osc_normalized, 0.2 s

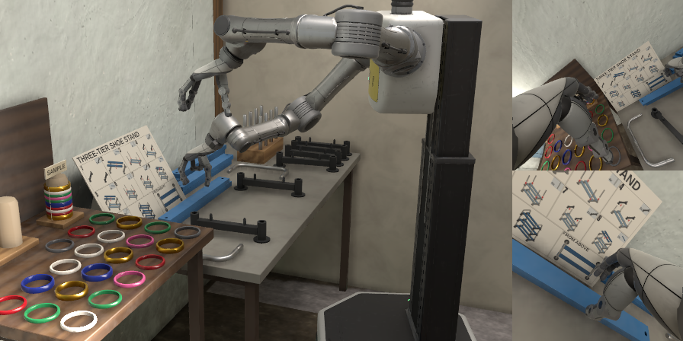R 696 -78 89, 0 -1 -100, 95 -32 0, 61, tips 12 12 134, 25 89 136, 7 90 135, -11 44 71. L 595 322 434, 7 -2 -100, -97 25 -7, 104, tips 9 10 133, 25 -112 135, 6 -113 135, -11 -113 131. Base. Camera 355 2009 809, 6 -95 -31, -100 -7 0

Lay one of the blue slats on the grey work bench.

[-0.003, 0.002, -0.031, 0.000, 0.000, 0.000, -0.17, 0.000, 0.000, 0.000, 0.000, 0.000, 0.000, 0.000, 0.000, 0.000, 0.000, 0.000, 0.000, 0.000, 0.000, 0.000, 0.000, 0.000, 0.000, -1.00, 0.000, 0.000, 0.000, 0.000, 0.000, 0.000, 0.000, 0.000, 0.000, 0.000, 0.000, 0.000, 0.000, 0.000, 0.000]
